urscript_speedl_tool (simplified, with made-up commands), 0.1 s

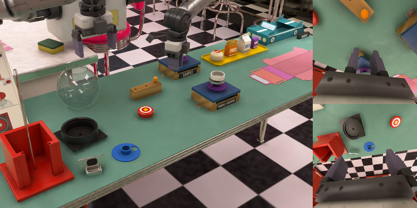R -169 428 1009, 0 100 0, 81 0 59, 94. L 81 604 1272, 0 100 0, 41 0 91, 30. Camera 731, 1 52 85, 100 -2 0

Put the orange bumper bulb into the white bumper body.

right: speedl(in_tool([0.000, 0.000, 0.000, 0.00, 0.00, 0.00]), a=5)
right: rq_move(0)
left: speedl(in_tool([0.186, -0.032, 0.053, 0.00, 0.00, 0.00]), a=5)
left: rq_move(174)
